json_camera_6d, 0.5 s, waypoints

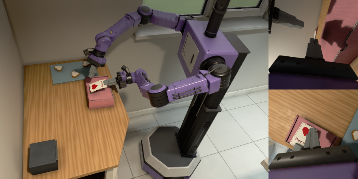R -245 -81 1226, -37 87 32, -80 -47 38, 0. L -168 -37 1259, -96 20 -17, 2 70 71, 0. Base. Camera 971, 11 -72 -68
{"right": {"position": [-0.245, -0.081, 1.226], "rotation": [-0.479, 0.115, -0.870, -0.796, -0.475, 0.376], "gripper": 0.000}, "left": {"position": [-0.168, -0.037, 1.259], "rotation": [-0.265, -0.685, 0.678, 0.021, 0.699, 0.715], "gripper": 0.000}, "base": [0.000, 0.000, 0.000]}

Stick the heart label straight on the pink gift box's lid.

{"right": {"position": [-0.245, -0.081, 1.226], "rotation": [-0.479, 0.115, -0.870, -0.796, -0.475, 0.376], "gripper": 0.002}, "left": {"position": [-0.169, -0.054, 1.278], "rotation": [-0.260, -0.687, 0.679, 0.024, 0.698, 0.715], "gripper": 0.000}, "base": [0.000, 0.000, 0.000]}
